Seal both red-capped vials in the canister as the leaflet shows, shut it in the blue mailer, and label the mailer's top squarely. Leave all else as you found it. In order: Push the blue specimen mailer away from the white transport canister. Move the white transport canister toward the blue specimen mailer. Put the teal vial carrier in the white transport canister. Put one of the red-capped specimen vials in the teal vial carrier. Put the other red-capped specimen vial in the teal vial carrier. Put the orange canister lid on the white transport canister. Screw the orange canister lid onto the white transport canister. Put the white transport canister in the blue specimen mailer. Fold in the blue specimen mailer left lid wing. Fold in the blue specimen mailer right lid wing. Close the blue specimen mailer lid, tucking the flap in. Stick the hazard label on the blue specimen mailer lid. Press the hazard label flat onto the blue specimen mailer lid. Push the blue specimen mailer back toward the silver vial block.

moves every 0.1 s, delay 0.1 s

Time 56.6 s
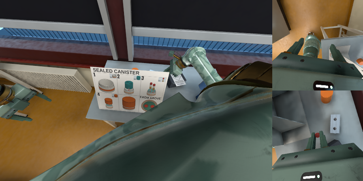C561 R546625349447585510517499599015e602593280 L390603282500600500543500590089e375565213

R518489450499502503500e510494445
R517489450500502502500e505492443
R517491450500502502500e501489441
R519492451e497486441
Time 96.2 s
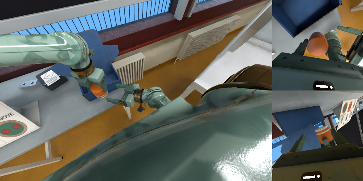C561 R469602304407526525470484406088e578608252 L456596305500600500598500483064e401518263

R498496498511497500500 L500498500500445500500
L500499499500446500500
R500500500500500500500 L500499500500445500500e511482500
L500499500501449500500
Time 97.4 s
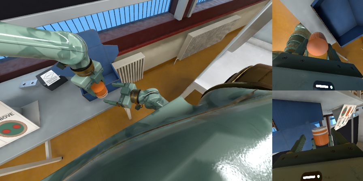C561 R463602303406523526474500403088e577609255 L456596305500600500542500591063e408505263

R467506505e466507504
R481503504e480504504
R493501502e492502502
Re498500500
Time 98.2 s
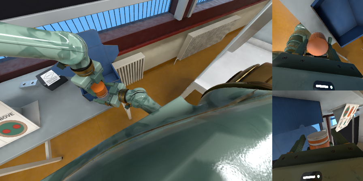C561 R452604305406523526474500404088e563613256 L456596305500600500542500591063e408505263

R500499500500500500460
R500499499500500500490 L500499500
R500499499500500500490 L500499500500503500500
R500500499500500500490 L500500500500516500500
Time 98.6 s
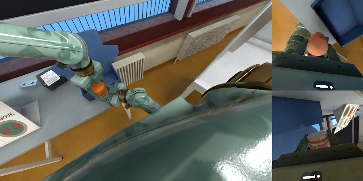C561 R452604305406523526474500404061e563613256 L456596305500600500543500590063e408505263

L500500500500530500500
L500500500500537500500
L500499500500538500500
L500499500500538500500
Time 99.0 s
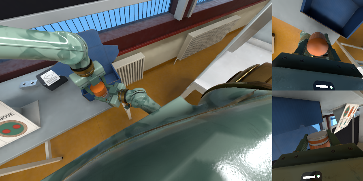C561 R452604305406523526474500404061e563613255 L456596305500600500577500564063e406509263

L500500500501538500500
L500500500500538500500
L500499500500538501500
R501499500 L501499500500537500500
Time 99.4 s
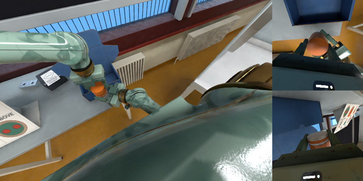C561 R451604305406523526474500404061e563613255 L456596305500600500599500513063e402515263

L500499500500537500500
L500499500500538500500
L500500500501538501500
L500500500501538501500
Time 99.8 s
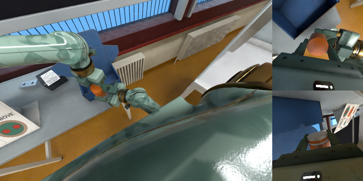C561 R452604305406523526474500404061e563613256 L456596305501600500591499458063e400521263

L500500500500538501500
L500499500500538500500
L500499500500538500500
L500499500501538501500
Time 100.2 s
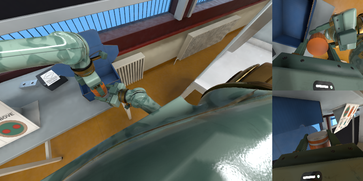C561 R452604305406523526473500404061e563613255 L456596305501600500554499416063e398527263

L500499500501536501500
R500500499500499500500 L500500500500523501500
L499500500500509500500
L500499499
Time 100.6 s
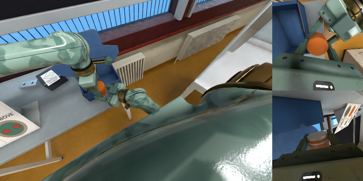C561 R451604306407523528472500404062e562613254 L456596306500600500518500402064e398531263

hold
hold
hold
R500500498500497500525
hold
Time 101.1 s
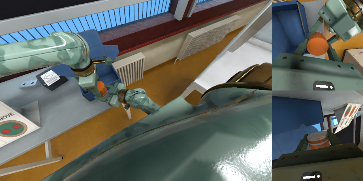C561 R451604306407523528472500404061e562613254 L456596305500600500518500402064e398531262

hold
hold
R506498498 L500500500500490500500
R515495496 L500500500500473500500
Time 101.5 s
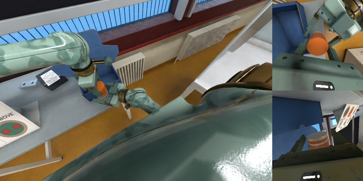C561 R451604305406523526474500403086e563613256 L456596305500600500516500401064e398531262

R528493493 L500499500500461500500e501489500
R539491490 L501498499500457500500
R544492497500498498492 L501499499500456500500
R545496514501494494500 L500499499500456500500
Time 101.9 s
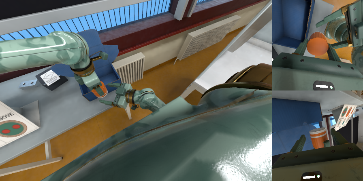C561 R463601302406523525474500403086e574610253 L456595305500600500561500421064e398526262

R544499528501491492485e555473560 L500499500500456500500
R542500535501490491500e554461567 L500499501500456500500
R537498538502489490492e548451570 L497499507500462500500
R530496542502489490500e535445569 L492498518500473500500
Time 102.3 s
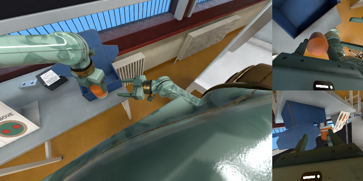C561 R481601311407533515485503401070e597599274 L456596305500600500597500475064e400520263

R520494547501490491492e518451562 L488497528500481500500
R509493551501490491500e498466553 L486497534500484500500
R501492552501489491492e482482546 L485498537501487500500
R495490551500489492500e470492542 L484498540501491500500
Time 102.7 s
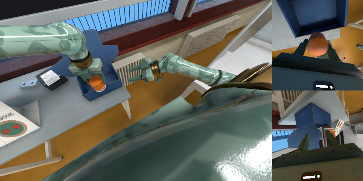C561 R490599331411546502501506400054e605579301 L452595316500600499600500508064e404519265

R492490550500489492492e463496540 L485506537
R491489550501488492500e458494539 L487519531501499501500
R491489550501488492492e453490538 L491531521
R491490550500489492500 L496539510
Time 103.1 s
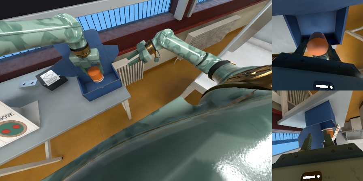C561 R488595353419557487519506402038e590576318 L445598331500600499599500517064e410525270

R489487547500489492500 L499544503
R485482544501488492500 L500546500
R479474529501488492500 L500538499
R474466505500489492500 L500523498
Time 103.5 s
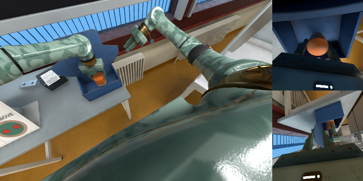C561 R483590374429565473537503407030e567568333 L444617334500600499598500517064e413538273

R478470492501492493500 L501511498
R489484493501496496500 L501507498
L501506499
hold
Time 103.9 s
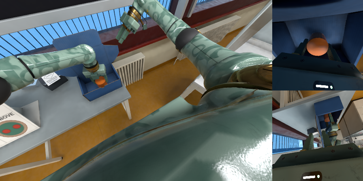C561 R475579375439571465549499413030e553557339 L444624334500600500599500517064e415543273

hold
hold
R500499499 L501502500500500500516
hold
hold
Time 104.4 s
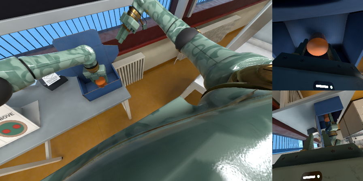C561 R475579375439571465549499413030e552557339 L444625334500600500599500517071e414543273

hold
L500497499
L500488498
L501477497
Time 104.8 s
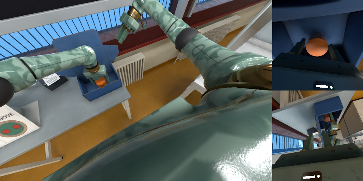C561 R475579375439571465548499413030e553557339 L445625334500600500599500517080e415544273

L504466493
L505458489500501499494
L504457487502506496500
L502459487504513493491
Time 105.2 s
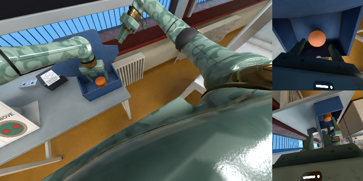C561 R475579375439571465548499413030e552557339 L446612331500600500599500516076e410534271

L500461487506516492500e473480480
L499461486506516492494
L498461486507516492500
L494462487507517492493
